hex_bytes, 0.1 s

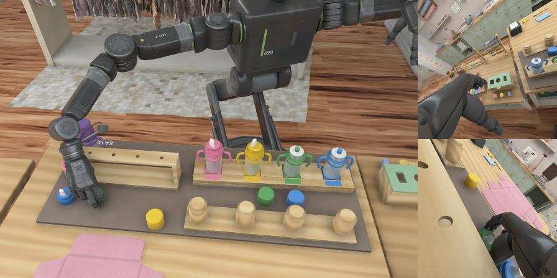R -355 825 580, 0 100 0, 44 0 -90, 50, tips 15 15 124, 24 80 125, 6 80 125, -10 41 66, -21 39 59. L 568 504 863, 0 100 0, -30 0 95, 96, tips 15 12 123, 21 -106 124, 4 -106 125, -13 -107 122, -28 -104 102. Base. Camera 855, 0 71 70, 100 1 0

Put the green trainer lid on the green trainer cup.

800800800800800800ACD80C8AE7B17F27A27D98007A37D6800800800800800800800800800800800800000800800800800800800800800800800800800800800800800800800
